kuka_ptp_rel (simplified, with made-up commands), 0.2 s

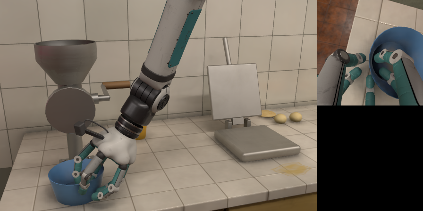R joints 52 47 108 84 27 0, 501 -388 45, 56 1 -83, -54 -75 -37, 37, tips 0 -26 147, 25 -8 147, 16 21 147, -15 22 147, -24 -8 147. Torso joints 802. Camera 514 254 428, -25 -92 -29, -96 26 -1

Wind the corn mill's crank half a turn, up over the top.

PTP_REL {A1 0.02, A2 -0.62, A3 0.40, A4 -0.43, A5 0.03, A6 0.47}
GRIP(35.9)
